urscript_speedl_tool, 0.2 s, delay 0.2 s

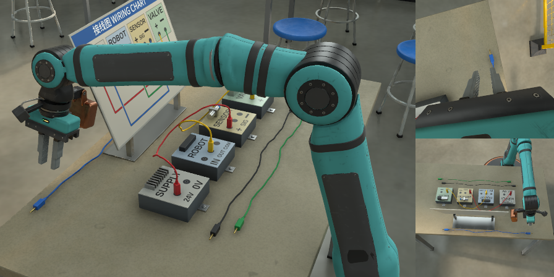R -354 701 991, -20 97 -15, -89 -11 44, 25. Camera 835, 0 54 84, 100 -1 0

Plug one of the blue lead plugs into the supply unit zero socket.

speedl(in_tool([-0.047, 0.039, 0.105, 0.06, 0.24, 0.22]), a=5)
rq_move(198)
